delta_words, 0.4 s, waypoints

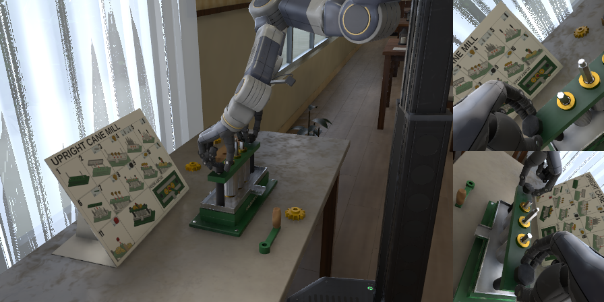R 59 448 1225, -1 100 1, -68 0 -73, 29, tips 15 24 124, 24 69 126, 6 67 126, -10 40 66, -21 39 59. L -35 446 1009, 0 100 0, 84 0 -54, 29, tips 15 -22 124, 23 -66 125, 6 -67 125, -10 -40 66, -21 -39 59. Base. Camera 622, -1 37 93, 100 3 0

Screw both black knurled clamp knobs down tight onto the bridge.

R near 1 cw 6 close 20t503527491i498488496m500488495r500500497l500500498 L near 1 cw 6 close 19t502473492i499511496m499511495r500500497l500500497 B500500500
